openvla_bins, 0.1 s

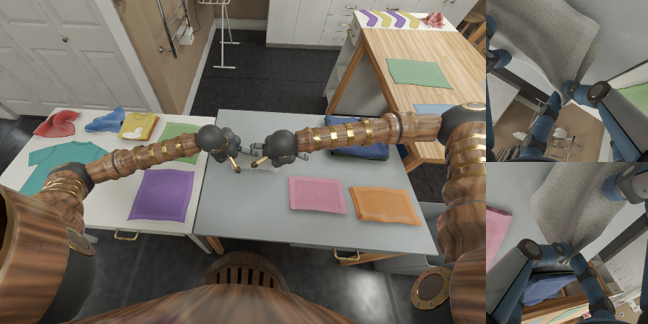R 152 -42 854, 13 4 99, 23 -97 0, 3, tips 0 -6 177, 116 0 177, 1 16 179, -116 0 177. L -55 -59 865, 14 3 99, -23 97 0, 1, tips 0 5 178, 115 0 177, 0 -16 180, -116 0 177. Base. Head 5 58. Camera 1673, 0 -53 -85

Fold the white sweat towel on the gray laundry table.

127 134 127 130 128 126 0 128 128 128 128 128 128 128 128 128 128 128 128 127 135 126 128 128 128 0 128 128 128 128 128 128 128 128 128 128 128 128 128 128 128 128 128
